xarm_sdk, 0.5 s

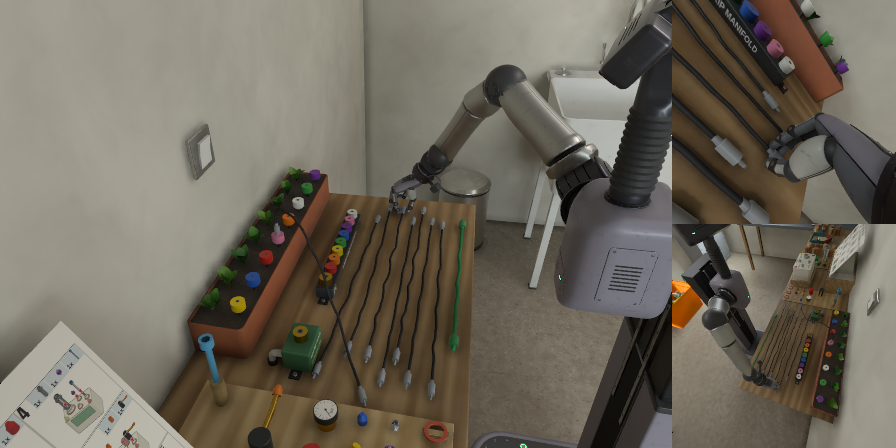R 472 -443 13, 0 -2 -100, 100 -1 0, 10, tips 13 25 104, 21 47 106, 5 49 106, -9 34 55. Base. Camera 325 809 808, 22 -80 -56, -97 -24 -5
arm.set_servo_cartesian([471.7, -443.4, 13.0, 179.9, 1.1, 89.7])
arm.set_gripper_position(111)
arm.move_thumb(12.7, 24.9, 104.5)
arm.move_index(20.8, 46.6, 106.3)
arm.move_middle(5.1, 49.3, 105.6)
arm.move_ring(-8.5, 34.0, 55.3)
base.move(0.0, 0.0, 0.0)

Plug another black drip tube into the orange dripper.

arm.set_servo_cartesian([470.2, -443.5, 10.4, 180.2, 1.1, 89.7])
arm.set_gripper_position(0)
arm.move_thumb(14.6, 48.6, 96.2)
arm.move_index(17.2, 35.0, 100.8)
arm.move_middle(5.1, 38.8, 100.5)
arm.move_ring(-8.5, 34.0, 51.9)
base.move(0.0, -0.2, 0.0)
